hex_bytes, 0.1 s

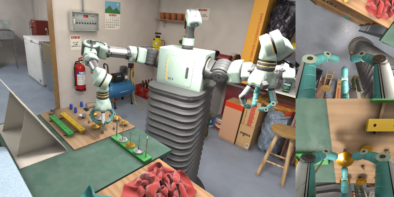R -188 532 953, 0 100 0, -23 0 97, 39, tips 0 -27 132, 24 14 132, -24 13 132. L 423 292 726, 0 100 0, -99 0 -11, 31, tips 0 23 132, 20 -12 133, -20 -12 133. Base. Camera 1410, 3 36 93, 100 -8 0

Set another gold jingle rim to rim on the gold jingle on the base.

7EA7E770F800800800D4C800800800800800800800800800800800800800800800C88800800800800800800800800800800800800
